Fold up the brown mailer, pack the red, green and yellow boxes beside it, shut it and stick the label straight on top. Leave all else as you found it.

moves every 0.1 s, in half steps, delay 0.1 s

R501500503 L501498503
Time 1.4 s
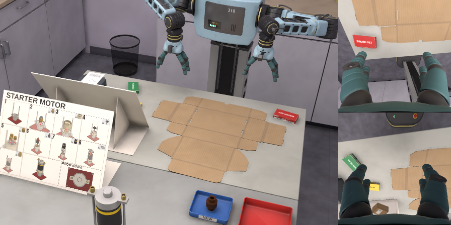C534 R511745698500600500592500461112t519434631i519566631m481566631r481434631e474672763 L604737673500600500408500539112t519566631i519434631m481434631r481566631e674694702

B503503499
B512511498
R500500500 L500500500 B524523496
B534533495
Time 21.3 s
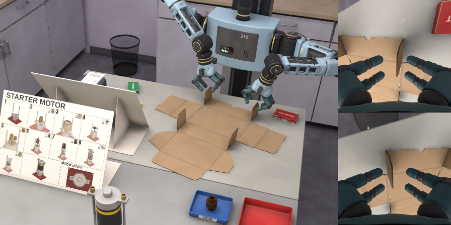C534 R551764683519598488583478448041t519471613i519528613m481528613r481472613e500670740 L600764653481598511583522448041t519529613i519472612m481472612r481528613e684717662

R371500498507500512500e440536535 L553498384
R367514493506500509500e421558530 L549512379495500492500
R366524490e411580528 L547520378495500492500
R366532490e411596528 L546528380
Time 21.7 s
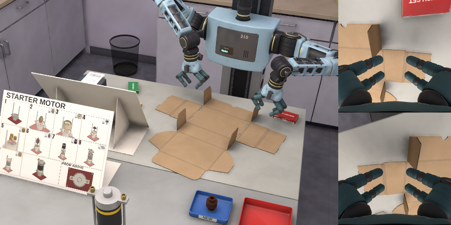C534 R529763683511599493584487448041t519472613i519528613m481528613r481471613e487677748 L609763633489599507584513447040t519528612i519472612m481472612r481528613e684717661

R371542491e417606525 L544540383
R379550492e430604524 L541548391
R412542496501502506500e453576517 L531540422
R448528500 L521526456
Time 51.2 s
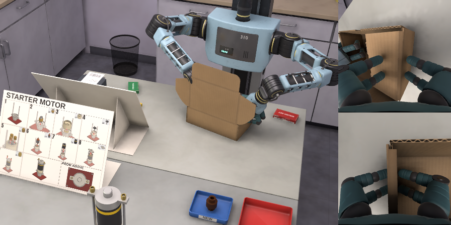C534 R542779667520593530584500446012t519486609i519514609m481514609r481486609e494705714 L584764634465586537573550453041t519529613i519472612m481472612r481528613e669721653

hold
hold
Rt500500499 L502520504495502485500t500497498i500503498r500497498
L506538506492504471500t500497497i500503497m500500499r500497497
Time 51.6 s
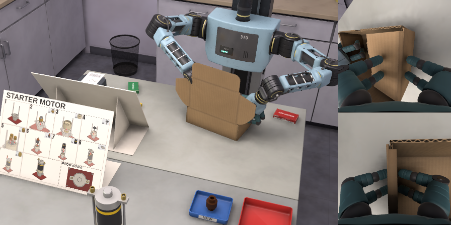C534 R542779667520593530584500446012t519486609i519514609m481514609r481486609e494705714 L584765634465586537573550453041t519529613i519472612m481470614r481528613e669721653

L508550510491506459500m500500499
L511552509490506453500t500497498i500503498m500501500r500497498
L515546510491506451500t500496499i500504499r500496499
L518538509491504451500t500496499i500504499r500496499
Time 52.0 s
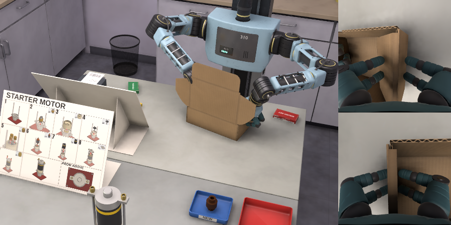C534 R542779667519593530584500446012t519486609i519514609m481514609r481486609e495705714 L586773636488593534581529449032t519524609i519476609m481471613r481524610e662720650

L518528509493504455500t500495500i500505500r500501500
L519522507495504459500t500495500i500499500r500502500
L516514508499504464500t500495500i500499500
Rt500500501 L513510509504502472500t500495500
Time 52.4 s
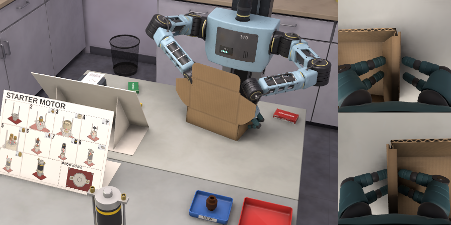C534 R542779668519593530584500446012t519486608i519514609m481514609r481486609e495705714 L589777637510594531584509447025t519518609i519477609m481471614r481525609e654720649

Lt500495500
L507504504502500489500t500495500
Lt500495500
Lt500498498i500504498m500505498r500496498
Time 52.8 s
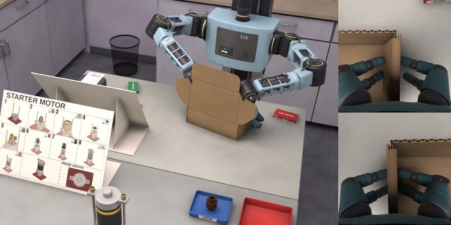C534 R543779667519593530584500446013t519486609i519514609m481514609r481486609e495705714 L590777637518593533584503447021t519513609i519476609m481470614r481525609e651720648

L501502503t500495495i500511494m500514494r500489494
L499506502t500492492i500517489m500521489r500483489
L498516503t500491492i500517489m500520489r500484490
L499526502t500489493i500515491m500518489r500490494
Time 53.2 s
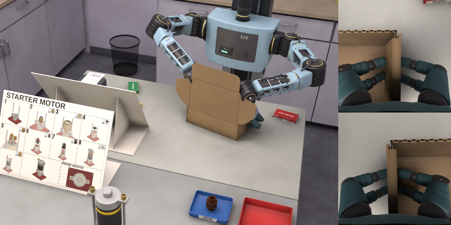C534 R542779667519593530584500446013t519486609i519514609m481514609r481486609e495705714 L590778638518593533584503446014t519512607i519482606m481477611r481514603e651720648

L496526502i500512494m500513492r500494498
Lt500491496i500509496m500507495
Lt500492496i500509495m500508494
hold
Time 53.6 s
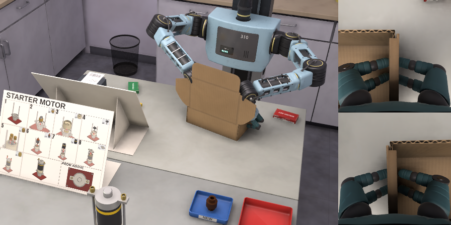C534 R543779668520593531584500446013t519486609i519514609m481514609r481486609e495705713 L591779637517593532584503446008t519510605i519486604m481484608r481511602e651720648

Rt500500499
hold
L496518502
L499506502e494498498
L500492500e496488500
L500490500500498493500e493484500
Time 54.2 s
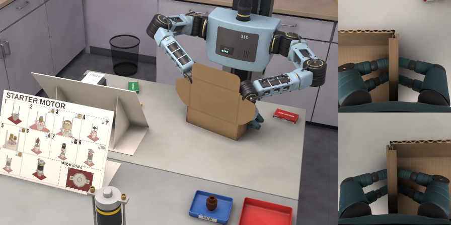C534 R543779668520593531584500446013t519485609i519514609m481514609r481486609e495705713 L591779637518593532584503446006t519509605i519487604m481486607r481510602e651720648

L499494502496498488500e482490498
Rt500500501 L495508504494500487500t500489496i500511495m500505495r500493498
L494522506
Rt500501501 L495524504
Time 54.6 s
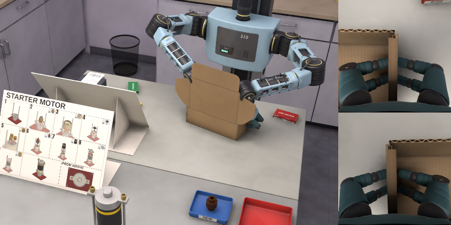C534 R542779667519593530584500446013t519485609i519514609m481514609r481485609e494704714 L591778637522593530584498446003t519507606i519488605m481487606r481508602e650719648

Rt500501500
hold
R502506501503498499500
hold
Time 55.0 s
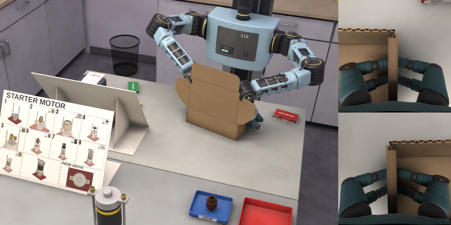C534 R543779668520593531584500446013t519486610i519514609m481514609r481485609e494705713 L591779637522593530584497446003t519507606i519488605m481487605r481507602e649719648

Rr500501500
Rt500501499 Lt500493496i500509495m500504496r500496498
L497524505499500494500t500498499i500503499m500502499r500499500
Rr500501499 L498526503497500493500t500501500i500499500m500499500r500501500
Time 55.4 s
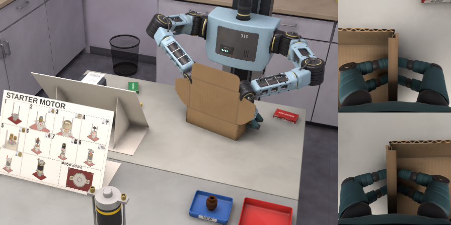C534 R543779668520593531584500446012t519486609i519514609m481514609r481486609e495705713 L591779637522593529584497446003t519507606i519488605m481487605r481508602e649719648

L498528503497500491500t500501500i500498500m500499500r500502500
L498526503498500489500m500499500r500501500
L500524504
hold
